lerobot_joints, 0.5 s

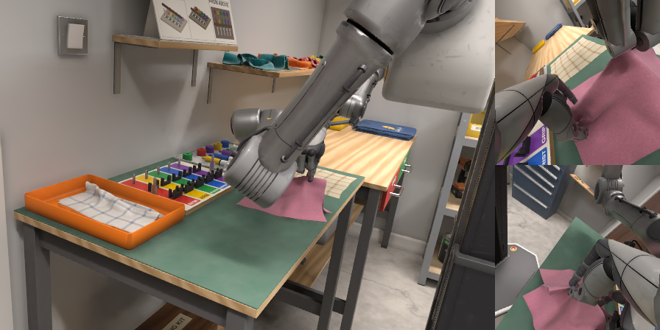R joints 37 64 -94 140 25 -37 12, 302 -128 92, 0 0 -100, 6 100 0, 1, tips 15 26 133, 21 37 128, 7 48 67, -11 47 60. L joints 29 9 -62 96 43 -64 -23, 431 -152 22, 1 -1 -100, 6 100 -1, 32, tips 13 -17 134, 16 -84 135, 7 -47 80, -11 -43 71. Torso joints 858. Base. Camera 12 886 434, 40 -87 -29, -89 -45 11
{"right_j1.pos": 36.7, "right_j2.pos": 64.4, "right_j3.pos": -94.1, "right_j4.pos": 140.4, "right_j5.pos": 24.9, "right_j6.pos": -37.3, "right_j7.pos": 11.9, "right_grip.pos": 1, "right_thumb_x.pos": 14.6, "right_thumb_y.pos": 25.7, "right_thumb_z.pos": 133.2, "right_index_x.pos": 21.4, "right_index_y.pos": 36.5, "right_index_z.pos": 127.8, "right_middle_x.pos": 6.9, "right_middle_y.pos": 48.4, "right_middle_z.pos": 67.4, "right_ring_x.pos": -10.7, "right_ring_y.pos": 46.9, "right_ring_z.pos": 60.1, "left_j1.pos": 29.2, "left_j2.pos": 8.8, "left_j3.pos": -62.2, "left_j4.pos": 96.3, "left_j5.pos": 43.0, "left_j6.pos": -63.9, "left_j7.pos": -22.7, "left_grip.pos": 31, "left_thumb_x.pos": 13.1, "left_thumb_y.pos": -17.1, "left_thumb_z.pos": 133.8, "left_index_x.pos": 16.0, "left_index_y.pos": -84.1, "left_index_z.pos": 135.2, "left_middle_x.pos": 7.1, "left_middle_y.pos": -47.1, "left_middle_z.pos": 79.8, "left_ring_x.pos": -10.7, "left_ring_y.pos": -42.9, "left_ring_z.pos": 71.4, "t1.pos": 857.6, "forward.pos": 0.0, "left.pos": 0.0, "turn_left.pos": 0.0}

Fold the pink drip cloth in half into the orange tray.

{"right_j1.pos": 36.7, "right_j2.pos": 64.4, "right_j3.pos": -94.1, "right_j4.pos": 140.4, "right_j5.pos": 24.9, "right_j6.pos": -37.3, "right_j7.pos": 11.9, "right_grip.pos": 0, "right_thumb_x.pos": 16.5, "right_thumb_y.pos": 49.2, "right_thumb_z.pos": 126.2, "right_index_x.pos": 23.6, "right_index_y.pos": 26.4, "right_index_z.pos": 121.4, "right_middle_x.pos": 6.9, "right_middle_y.pos": 48.3, "right_middle_z.pos": 67.8, "right_ring_x.pos": -10.7, "right_ring_y.pos": 47.0, "right_ring_z.pos": 60.1, "left_j1.pos": 29.2, "left_j2.pos": 8.8, "left_j3.pos": -62.2, "left_j4.pos": 96.3, "left_j5.pos": 43.0, "left_j6.pos": -63.9, "left_j7.pos": -22.7, "left_grip.pos": 23, "left_thumb_x.pos": 13.3, "left_thumb_y.pos": -21.3, "left_thumb_z.pos": 133.8, "left_index_x.pos": 16.0, "left_index_y.pos": -74.6, "left_index_z.pos": 135.3, "left_middle_x.pos": 7.1, "left_middle_y.pos": -47.2, "left_middle_z.pos": 79.9, "left_ring_x.pos": -10.7, "left_ring_y.pos": -43.7, "left_ring_z.pos": 70.7, "t1.pos": 857.6, "forward.pos": 0.0, "left.pos": 0.0, "turn_left.pos": 0.0}
